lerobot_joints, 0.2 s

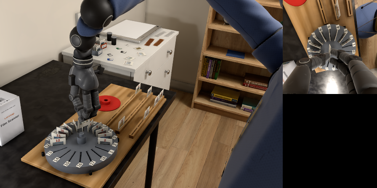R joints 124 6 -111 105 -62 29 21, 646 164 144, -1 4 -100, -98 17 2, 0, tips 0 -10 176, 15 9 178, -15 9 178. Torso joints 460. Camera 64 755 700, 45 -74 -50, -83 -55 7
{"j1.pos": 124.4, "j2.pos": 6.0, "j3.pos": -110.5, "j4.pos": 104.9, "j5.pos": -62.2, "j6.pos": 28.7, "j7.pos": 20.5, "grip.pos": 0, "thumb_x.pos": 0.0, "thumb_y.pos": -10.4, "thumb_z.pos": 175.9, "index_x.pos": 15.2, "index_y.pos": 9.5, "index_z.pos": 177.7, "middle_x.pos": -15.2, "middle_y.pos": 9.0, "middle_z.pos": 177.8, "t1.pos": 459.9}

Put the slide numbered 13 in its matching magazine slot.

{"j1.pos": 122.7, "j2.pos": 2.1, "j3.pos": -109.3, "j4.pos": 100.0, "j5.pos": -61.8, "j6.pos": 28.4, "j7.pos": 25.7, "grip.pos": 0, "thumb_x.pos": 0.0, "thumb_y.pos": -0.5, "thumb_z.pos": 171.7, "index_x.pos": 15.2, "index_y.pos": 2.2, "index_z.pos": 175.1, "middle_x.pos": -15.2, "middle_y.pos": 1.0, "middle_z.pos": 174.6, "t1.pos": 460.0}
